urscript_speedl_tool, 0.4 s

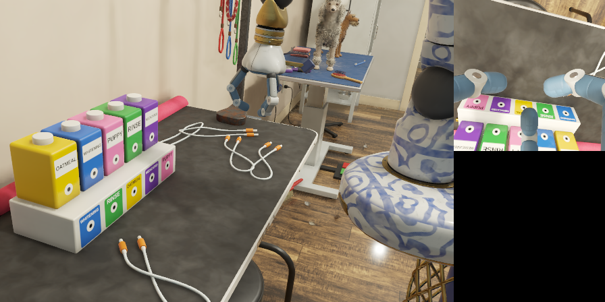R 83 298 896, -7 100 -3, -62 -7 -78, 37, tips 0 -32 134, 21 12 133, -21 12 133. Base. Camera 582, 3 40 92, 100 -7 0

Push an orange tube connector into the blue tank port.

speedl(in_tool([-0.044, 0.209, 0.097, -0.03, -0.07, 0.47]), a=5)
rq_move(201)
set_thumb([0.000, -0.011, 0.005])
set_index([-0.009, -0.005, -0.005])
set_middle([0.009, -0.005, -0.005])
set_base([0.000, 0.000, 0.000])
